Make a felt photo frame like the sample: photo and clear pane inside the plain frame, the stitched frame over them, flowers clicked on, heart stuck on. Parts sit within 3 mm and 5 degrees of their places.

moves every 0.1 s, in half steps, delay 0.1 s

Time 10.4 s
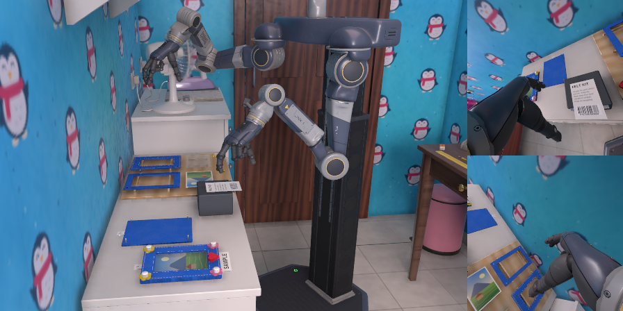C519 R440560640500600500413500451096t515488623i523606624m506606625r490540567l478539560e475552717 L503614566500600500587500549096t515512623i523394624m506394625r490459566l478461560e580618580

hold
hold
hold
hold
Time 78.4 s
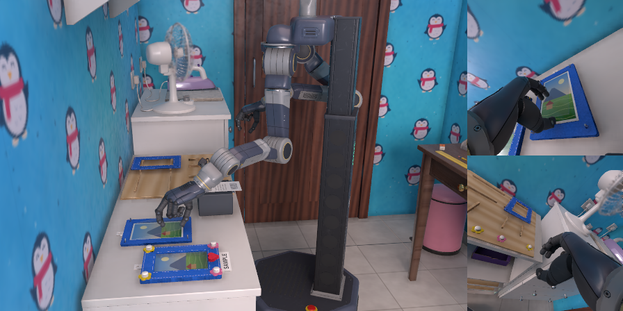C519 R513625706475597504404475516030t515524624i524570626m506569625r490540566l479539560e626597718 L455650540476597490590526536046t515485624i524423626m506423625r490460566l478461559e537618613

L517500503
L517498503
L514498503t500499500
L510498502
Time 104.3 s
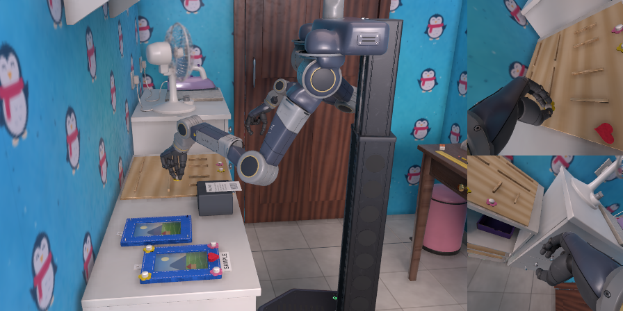C519 R526635728500600500402500519030t515524624i524570626m506569625r490540566l479539560e616588682 L447642608500600501561501421007t516465624i524443625m506442624r490457558l478459552e517607534

L448500395499516499500
L449498394499516501500e483482461
L451498395499516501500e478476463
L451498395500514500500e474472467
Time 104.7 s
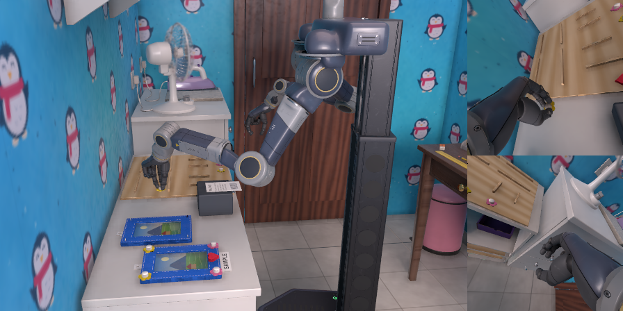C519 R526635728500600500402500519030t515524624i524570626m506569625r490540566l479539560e616588682 L435642586500600500551500414007t515465624i524443625m506442624r490457558l478459552e513603526

L449500397500514500500
L449502397500512500500
L452504400500512500500
L460510414
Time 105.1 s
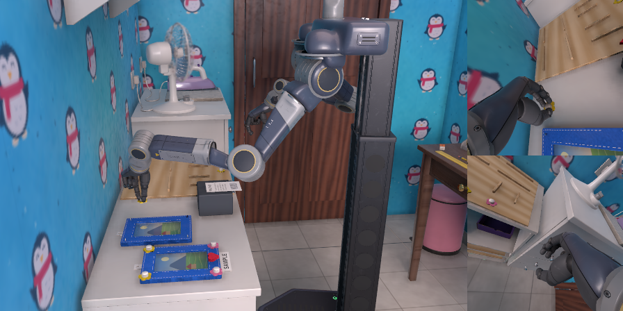C519 R526635728500600500402500519030t515524624i524570626m506569625r490540566l479539560e616588682 L424643564501600501543500410007t515465624i524443625m506442624r490457558l478459552e506595521

L471518434499506501500
L483524461
L492524483
L499514496
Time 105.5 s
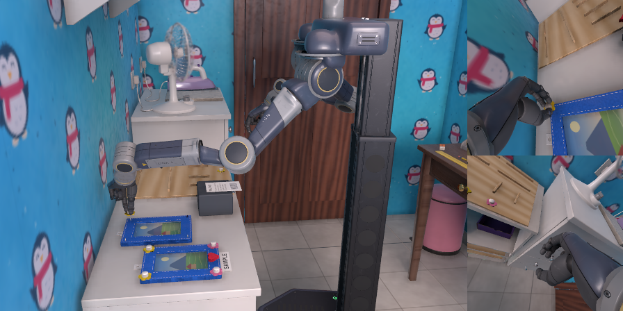C519 R526635728500600500402500519030t515524624i524570626m506569625r490540566l479539560e616588682 L419648554500600500540500408007t515465624i524443625m506442624r490457558l478459552e502591521

hold
hold
hold
L506502497500502500500
L509504497501504501500
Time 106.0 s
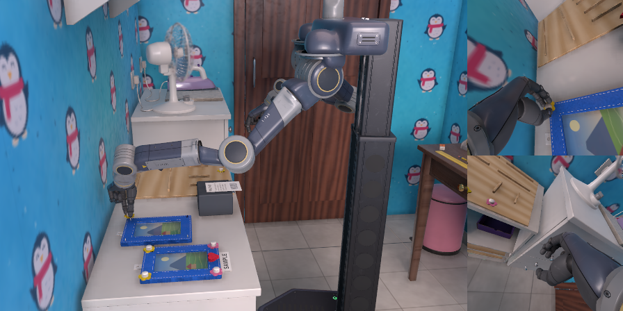C519 R526635728500600500402500519030t515524624i524570626m506569625r490540566l479539560e616588682 L419648554500600500540500408007t515465624i524443625m506442624r490457558l478459552e502591521

L506504497
L504502499
L503504500t499495499
L501506499
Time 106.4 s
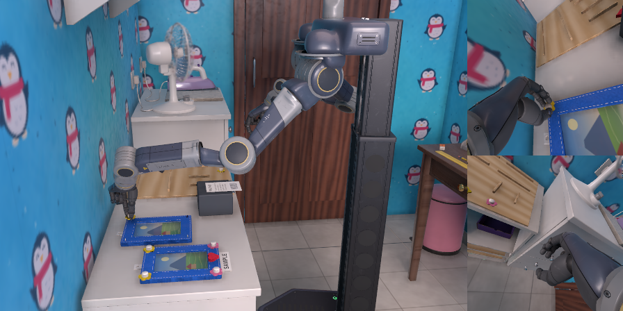C519 R526635728500600500402500519030t515524624i524570626m506569625r490540566l479539560e616588682 L420649554499600500539501408007t515465624i524443625m506442624r490457558l478459552e503592521

L501506499
L501506499
L503508500
L503512500
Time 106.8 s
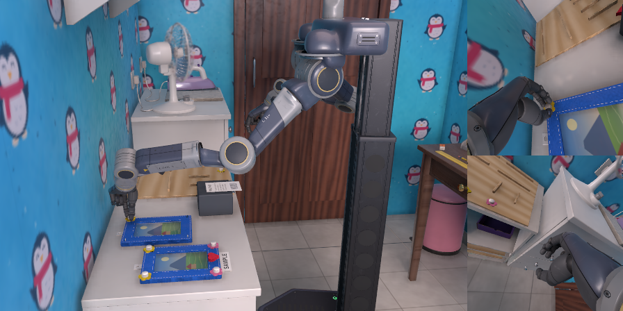C519 R526635728500600500402500519030t515524624i524570626m506569625r490540566l479539560e616588682 L420651554499600500539501408008t514465624i524443625m506442624r490457558l478459552e503592521

L501516499
L503522497
L503524497
L503526497t501492498i499502500m500502500
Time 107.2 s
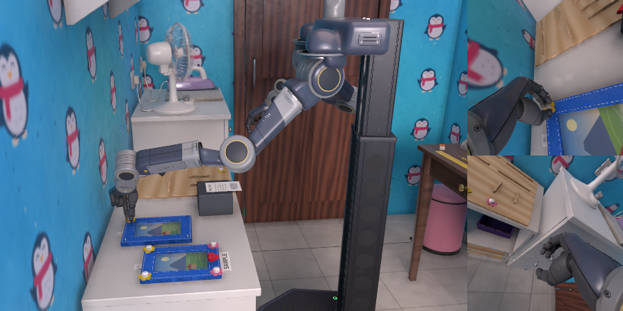C519 R527635728500600500402500519030t515524624i524570626m506569625r490540566l479539560e616588682 L420651554499600501539502408008t514467625i524444624m506443624r490457558l478459552e502591522

hold
L504524496
L504514496497500497500
L504504496
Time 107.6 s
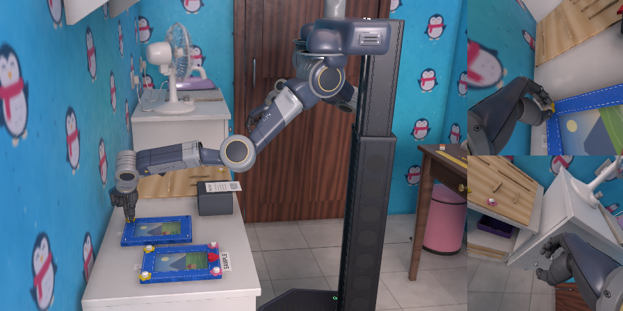C519 R526635728500600500402500519030t515524624i524570626m506569625r490540566l479539560e616588682 L420651554499600501539501408008t514467625i523444625m506443625r490457558l478459552e502591522

L504496496
L503490497
hold
Lt501494498i499504498m500504498
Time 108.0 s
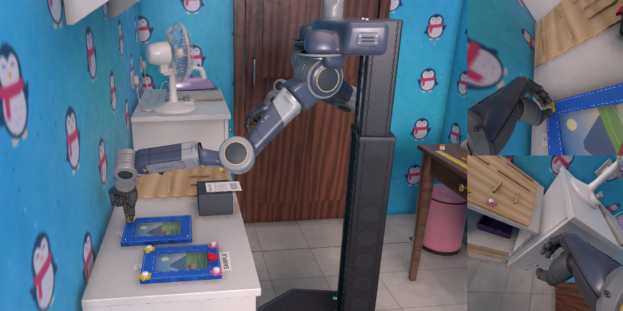C519 R526635728500600500402500519030t515524624i524570626m506569625r490540566l479539560e616588682 L420650554500600500539500408008t514466624i524443625m506442625r490457558l478459552e503592521

hold
hold
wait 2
L501500499t500495499i500502499m500502499
L501502499t500498500i500501500m500501500
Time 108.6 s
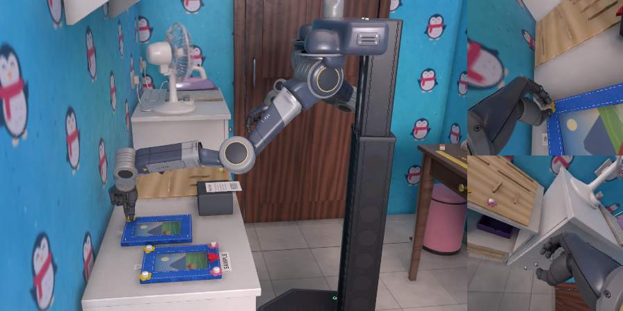C519 R526635728500600500402500519030t515524624i524570626m506569625r490540566l479539560e616588682 L420650554500600500539500408008t515466624i523444625m506443625r490457558l478459552e503592521

Lt500501500i500499500m500499500
Lt500502500i500498500m500498500
L503496500t500503500i500497500m500497500
L504482502t500504500i500496500m500496500
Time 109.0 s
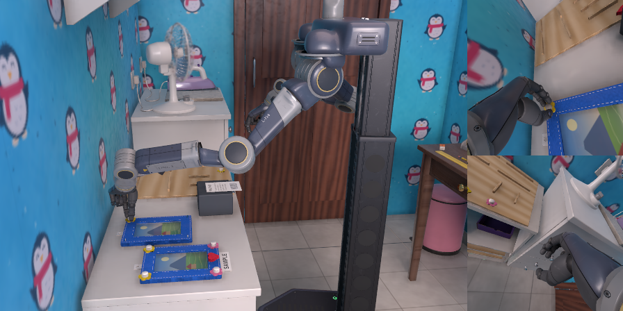C519 R526635728500600500402500519030t515524624i524570626m506569625r490540566l479539560e616588682 L420651554500600500539500408011t514468625i524442625m506441625r490457558l478459552e503592521

L511468509500498500500t500504500i500494500m500494500r500500502l501502502
L527462538500492500500i500495500r500502506l501502503
L545464568500484500500t501502500i500496500l500501502e543540496
L557474586500478500500t501503500i500496500m500497500r500500503l500500502e551546504
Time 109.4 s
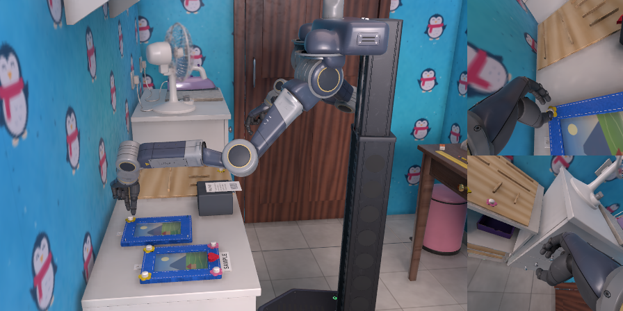C519 R526635727500600500402500519030t515524624i524570626m506569625r490540566l479539560e616588682 L424644560500600500543500410021t514472625i524436625m506435625r490459561l479461555e508597520

L564488597501472499500r500500502l500500502e552548517
L565494601501468499500r500500502
L564496599500466500500l500500502
L564496599500462500500
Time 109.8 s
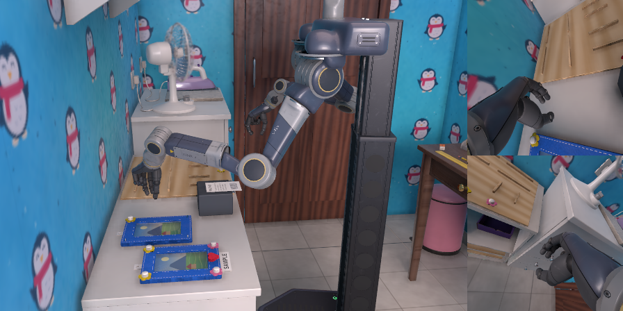C519 R526635728500600500402500519030t515524624i524570626m506569625r490540566l479539560e616588682 L437642581500600500561500421027t515474625i524433625m506432625r490459564l478461557e519607525

L565498598501460499500r500501501l501500502
L565498598503460500500
L564498597500458500500
L564498597500456500500l500500501
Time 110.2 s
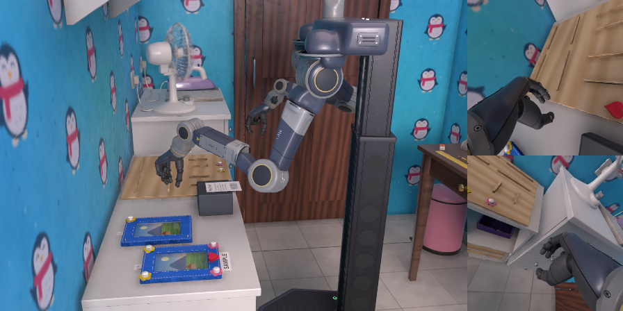C519 R526635728500600500402500519030t515524624i524570626m506569625r490540566l479539560e616588682 L451641602500600500581500442027t515475625i524433625m506432625r490460566l479461559e525611535

L562496598500456500500
L562496598500458500500
L561496596501460501500
L564498597503462500500e469472581
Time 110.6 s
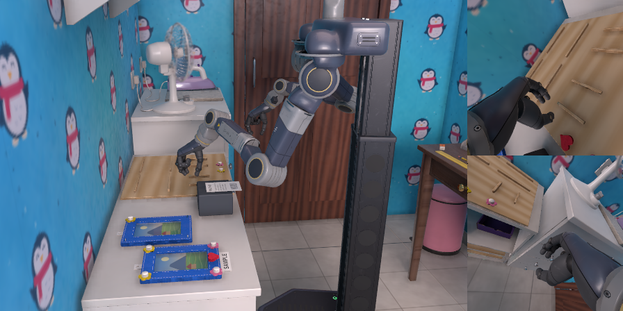C519 R526635728500600500402500519030t515524624i524570626m506569625r490540566l479539560e616588682 L466641627500600500597500474027t515475625i524433625m506432625r490460566l479461560e521609549

L565498598501464499500
L564498599500466500500
L564500597500468500500
L561506591501474499500
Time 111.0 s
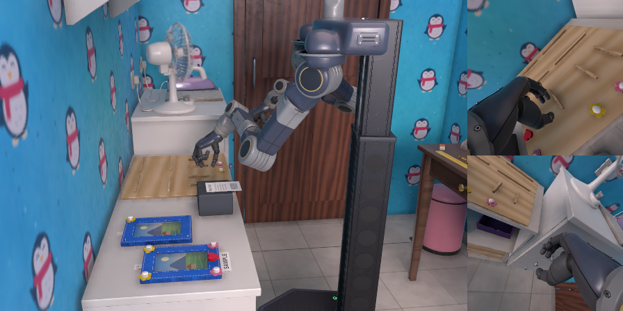C519 R526635728500600500402500519030t515524624i524570626m506569625r490540566l479539560e616588682 L478641646500600500600500497027t515475625i524433625m506432625r490460566l479461560e518601571

L554514581503480500500
L537522551
L518526522500496500500
L505518506
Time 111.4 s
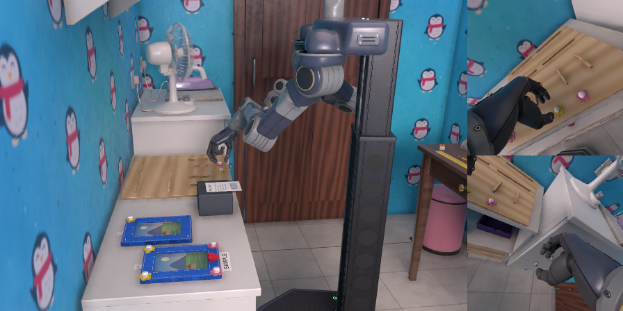C519 R526635728500600500402500519030t515524624i524570626m506569625r490540566l479539560e616588682 L487645660500600500600500509027t515475625i524433625m506432625r490460566l479461560e523594584

L501506499
hold
hold
L500512497
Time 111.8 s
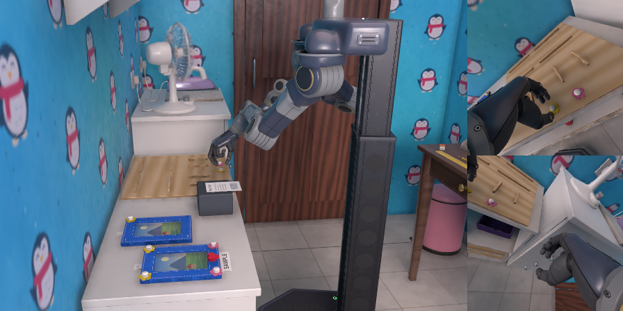C519 R526635728500600500402500519030t515524624i524570626m506569625r490540566l479539560e616588682 L488647661500600500600500510027t515475625i524433625m506432625r490460566l479461560e523594584

L499524496t500495500i500503501m500504500
L500526497t500494500m500505500
L501520499t500494500i500504500m500505500
Lt500495500i500507500m500505500
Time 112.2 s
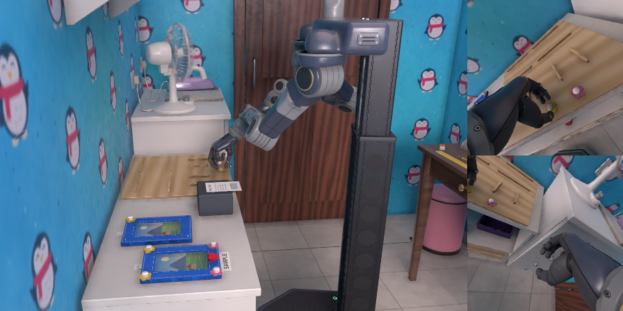C519 R526635728500600500402500519030t515524624i524570626m506569625r490540566l479539560e616588682 L487651661500600500600500509019t515470625i524435626m506436625r490460566l479461560e524595585

L500502497t500495500m500505500
Lt500495500i500506500m500505500
Lt500497500i500503500m500505500
Lt500500499i500501499m500505500
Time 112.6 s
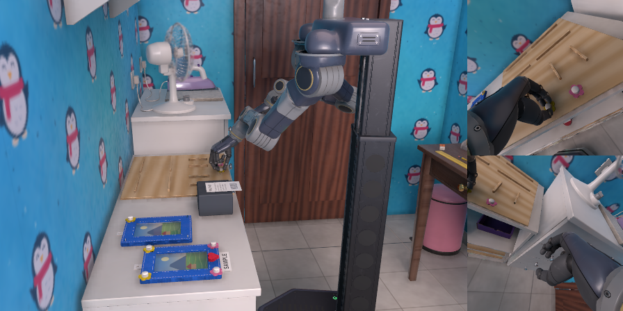C519 R526635728500600500402500519030t515524624i524570626m506569625r490540566l479539560e616588682 L487652661500600500600500509010t515466625i524441626m506442626r490460566l479461560e524595585

Lt500494498i499504499m500501499
Lt500491497i499505498m500501498r500500498l500500498
Lt500493498i500503499m500500499r500500497l501500497
Lm500502499
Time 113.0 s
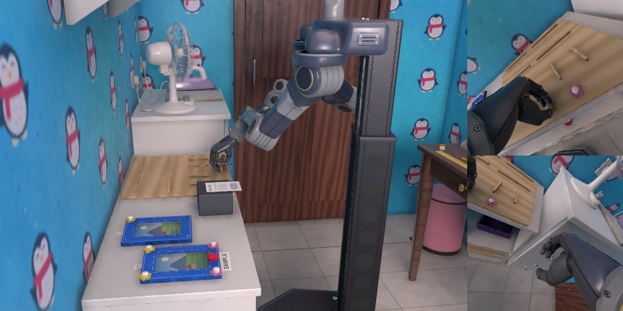C519 R526635728500600500402500519030t515524624i524570626m506569625r490540566l479539560e616588682 L487652661500600500600500509008t515465624i524443625m506442625r490460565l478461559e524595585

Lm500503499r500500497l501500497
Li499503499
Lt501495499r500499498l500499498
L501496499t501494499
L502482496
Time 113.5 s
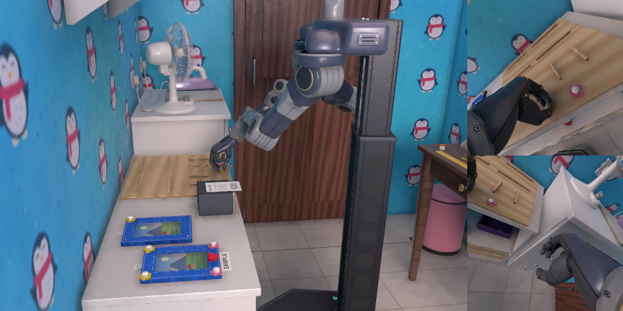C519 R526635728500600500402500519030t515524624i524570626m506569625r490540566l479539560e616588682 L487652661500600500600500509008t515465624i524442625m506442625r490459561l479460555e524595585

L497468491r500499498
L480458470l500500499
L461456444i499504499
L446470422t501493498e471524434
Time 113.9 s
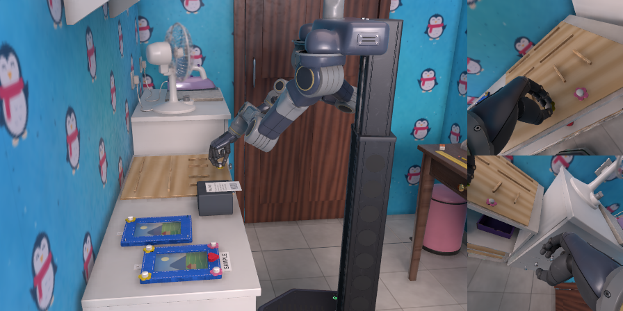C519 R526635728500600500402500519030t515524624i524570626m506569625r490540566l479539560e616588682 L484645657500600500600500509007t515465625i524442625m506442625r490459559l479460554e520597578

L437484411m500504499l500499499e477526426
L435494405500498500500r500499499e485528426
L433498406m500504498e493526429
L433500406500500500500e498522433
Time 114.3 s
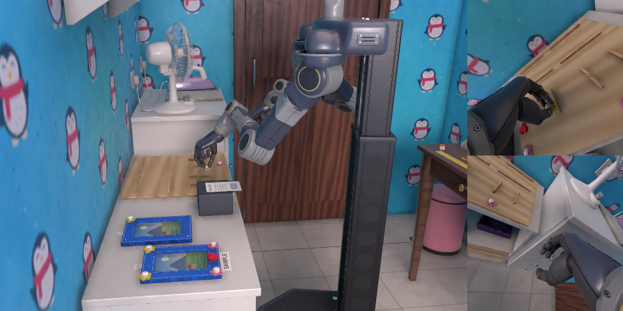C519 R526635728500600500402500519030t515524624i524570626m506569625r490540566l479539560e616588682 L470642637500600500599500510007t515465625i524443625m506443626r490458558l478459553e517603562

L433498406
L433500406
L433500406
L433500406
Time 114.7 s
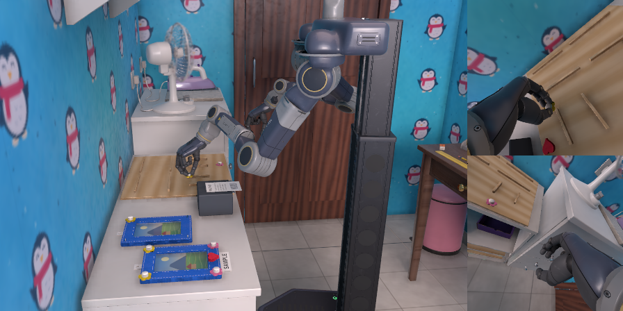C519 R526635728500600500402500519030t515524624i524570626m506569625r490540566l479539560e616588682 L455642617500600500600500510007t515465625i524443625m506443625r490458558l478459553e518607549

L436498406
L439498404
L443498399
L451500395e507504458
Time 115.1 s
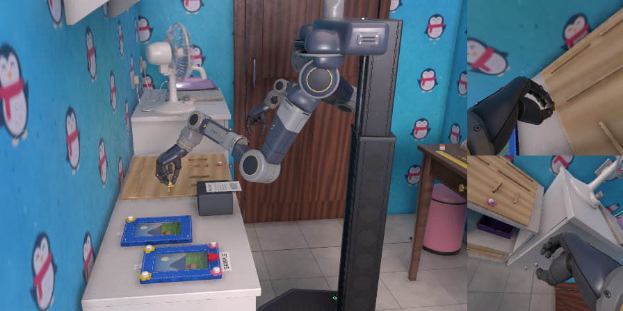C519 R526635728500600500402500519030t515524624i524570626m506569625r490540566l479539560e616588682 L441642597500600500600500510007t515465625i524443625m506443625r490458558l478459553e519609541

L459500393e510504458
L468500390e517506462
L473498387e519506465
L478498386e519504468
